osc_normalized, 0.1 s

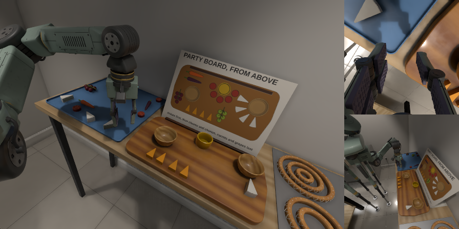R 478 -183 93, 1 -1 -100, 30 -96 1, 41. Base. Camera 83 -346 435, 81 1 -58, 13 -98 16

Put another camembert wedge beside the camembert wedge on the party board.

[0.046, 0.143, 0.003, 0.006, 0.001, 0.055, 0.31, 0.000, 0.000, 0.000]
